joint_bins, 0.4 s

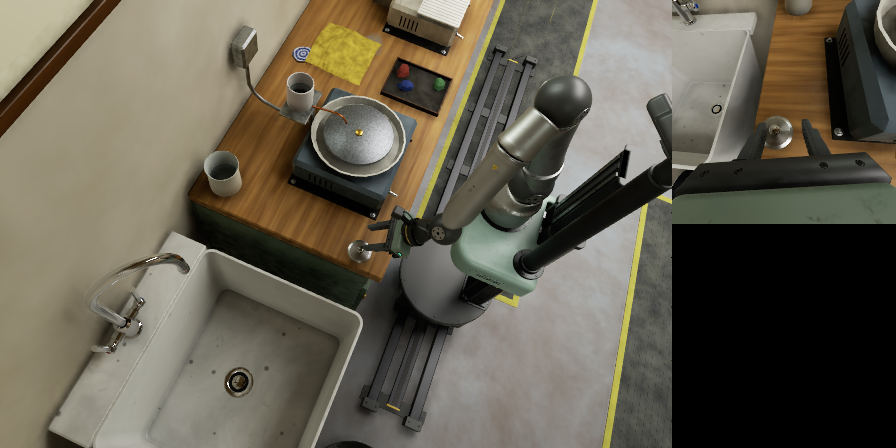R joints -26 14 32 139 -98 37 -45, 374 293 972, 68 11 -73, 15 -99 -2, 50. Torso joints 514. Base. Camera 380 785 2116, 7 -39 -92, -92 -39 9

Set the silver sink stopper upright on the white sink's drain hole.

123 138 129 129 108 136 141 115 128 128 128 128
